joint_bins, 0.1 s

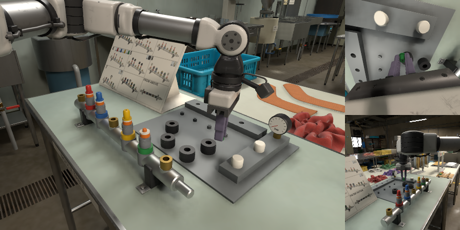R joints -38 93 96 106 89 84 10, 714 -122 60, 0 1 -100, -98 -22 0, 14. Torso joints 678. Base. Camera 262 -335 351, 70 56 -45, 63 -78 1

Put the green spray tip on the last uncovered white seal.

118 132 123 143 124 130 123 21 128 128 128 128
